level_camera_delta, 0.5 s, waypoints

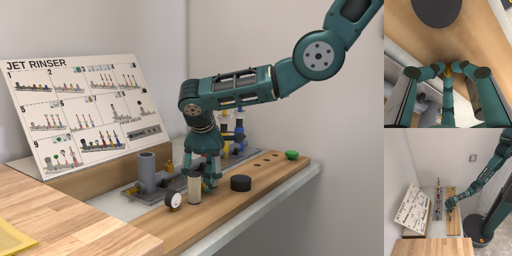R 31 363 844, 0 100 0, -37 0 -93, 14, tips 0 -15 153, 13 8 153, -14 8 153. Base. Camera 382, 0 25 97, 100 0 0

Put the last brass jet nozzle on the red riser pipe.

R500473500500500500486t500505497i493495496m507496496 B500500500
